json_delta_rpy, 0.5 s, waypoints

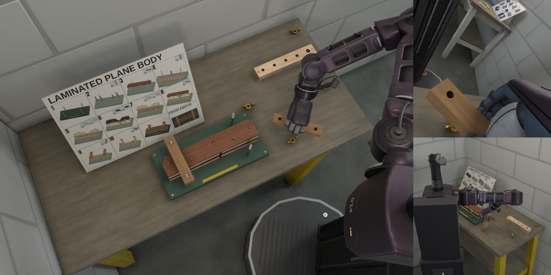R 222 -306 97, 0 0 -100, 4 100 0, 25, tips 14 20 104, 17 58 105, 3 57 105, -11 56 102, -23 53 92. Base. Camera 442 186 1177, 5 -35 -94, -99 -16 1

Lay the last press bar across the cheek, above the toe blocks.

{"arm": {"position": {"x": 70.6, "y": 22.3, "z": 31.8}, "rotation": {"roll": 0.1, "pitch": -0.2, "yaw": -22.2}, "grip": 0.12, "thumb": {"thumb_x": -2.0, "thumb_y": 25.0, "thumb_z": -9.0}, "index": {"index_x": -0.2, "index_y": -14.1, "index_z": -4.0}, "middle": {"middle_x": 0.5, "middle_y": -8.5, "middle_z": -3.0}, "ring": {"ring_x": 0.4, "ring_y": -4.1, "ring_z": -1.1}, "little": {"little_x": 0.0, "little_y": -0.1, "little_z": 0.0}}, "base": {"forward": 0.0, "left": 0.1, "turn_left": 0.0}}
